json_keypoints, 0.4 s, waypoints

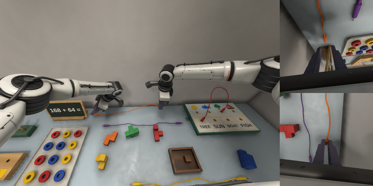R 508 -192 86, 6 -5 -100, 96 -25 7, 11. L 554 243 58, 6 69 -72, -100 8 0, 34. Base. Camera 152 -11 567, 72 -9 -69, -13 -99 0
{"right": {"points": [501.4, -186.2, 206.0, 493.2, -187.9, 85.3, 523.5, -195.8, 87.4]}, "left": {"points": [546.9, 160.5, 144.3, 527.2, 245.4, 57.5, 580.7, 241.0, 57.7]}, "base": [0.0, 0.0, 0.000]}

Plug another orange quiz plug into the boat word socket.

{"right": {"points": [500.3, -188.8, 208.5, 498.4, -188.4, 88.1, 517.8, -193.7, 89.5]}, "left": {"points": [547.8, 158.7, 140.7, 529.2, 245.3, 55.3, 582.6, 240.4, 55.6]}, "base": [0.1, 0.0, 0.000]}
